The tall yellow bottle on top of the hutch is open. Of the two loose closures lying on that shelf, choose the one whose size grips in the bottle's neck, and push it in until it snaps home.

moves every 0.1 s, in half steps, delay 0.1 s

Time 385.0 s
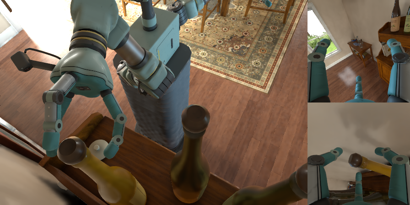C558 R462571278494521402501598521096t500444647i549528647m451528647e485624349 L592622441550510414416479449142t500582647i571459647m429459647e587662539

R500494561t500480500i520512500m480511500e522498516
R503498585e538500525
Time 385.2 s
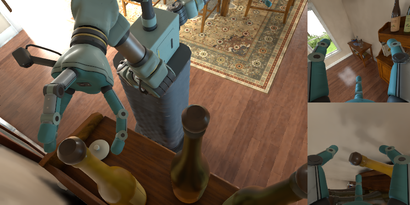C558 R462570282494521402502598521128t500427647i562536647m438536647e486623350 L592622441550510414416479449142t500582647i571459647m429459647e587662539

R504506599t500493500
R503514607t500496499m499501500
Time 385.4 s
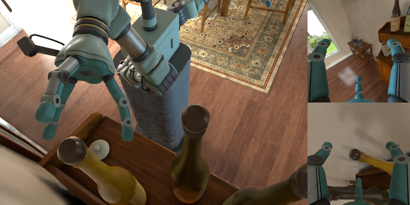C558 R462570289494520402502598520142t500420647i571541647m429541647e490623353 L592622441550510414416479449142t500582647i571459647m429459647e587662539

R503522606t500499499
R504522589
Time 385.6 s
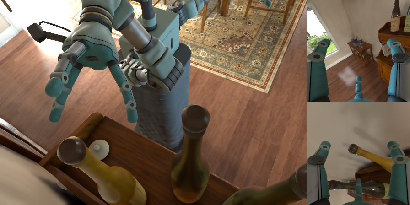C558 R463572298494520402501598520142t500417647i572541647m429541647e496623357 L592622441550510414416479449142t500582647i571459647m429459647e587662539

R502520569
R498512541
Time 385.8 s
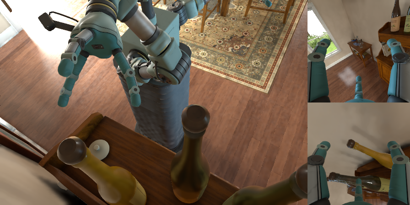C558 R464574306494520402501598520142t500418646i571541647m429541647e500623362 L592622442550510414416479449142t500582647i571459647m429459647e587662539

hold
R495502503
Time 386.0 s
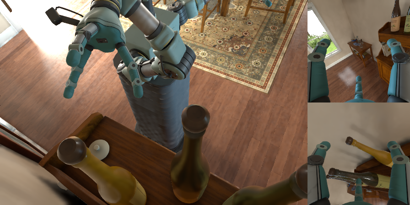C558 R464575309494520402501598520142t500418646i571541647m429541647e501623363 L592622442550510414416479449142t500582647i571459647m429459647e587662539

hold
hold
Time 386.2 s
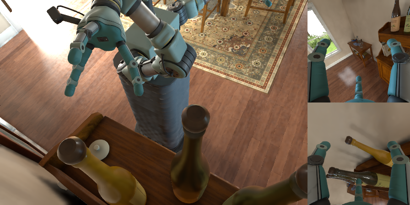C558 R464575310494521402501598521142t500418646i571541647m429541647e502622364 L592622442550510414416479449142t500582647i571459647m429459647e587662539

hold
hold
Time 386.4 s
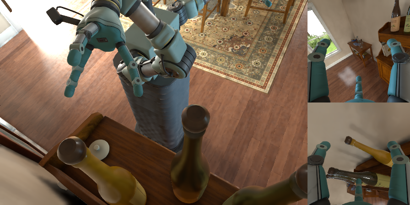C558 R464575310494521402501598521142t500418646i571541647m429541647e502622364 L592622441550510414416479449142t500582647i571459647m429459647e587662539

hold
R496496501
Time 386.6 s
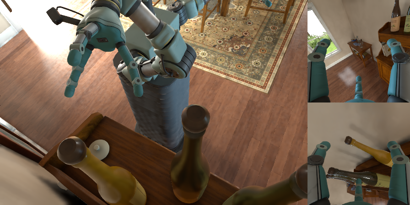C558 R464575310494521402501598521142t500418646i571541647m429541647e502622364 L592622442550510414416479449142t500582647i571459647m429459647e587662539

hold
hold
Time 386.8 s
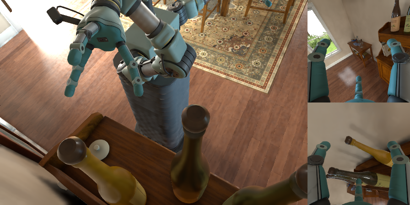C558 R464575310494521402501598521142t500418646i571541647m429541647e502622364 L592622442550510414416479449142t500582647i571459647m429459647e587662539

hold
hold
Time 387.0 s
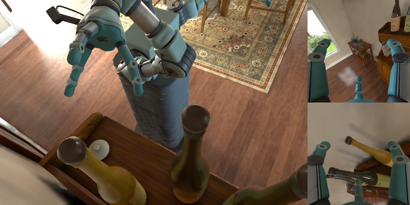C558 R464575310494521402501598521142t500418646i571541647m429541647e502622364 L592622442550510414416479449142t500582647i571459647m429459647e587662539

hold
hold
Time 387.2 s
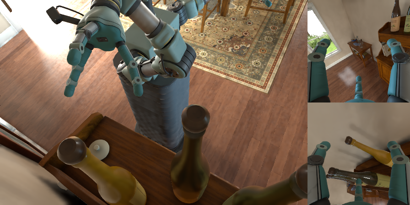C558 R464575310494521402501598521142t500418646i571541647m429541647e502622364 L592622442550510414416479449142t500582647i571459647m429459647e587662539

hold
hold
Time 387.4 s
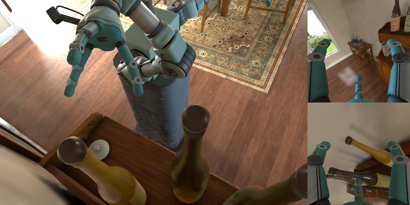C558 R464575310494521402501598521142t500418646i571541647m429541647e502622364 L592622442550510414416479449142t500582647i571459647m429459647e587662539

hold
hold
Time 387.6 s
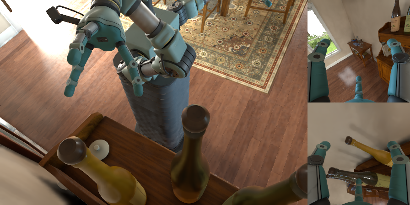C558 R464575310494521402501598521142t500418646i571541647m429541647e502622364 L592622442550510414416479449142t500582647i571459647m429459647e587662539

done
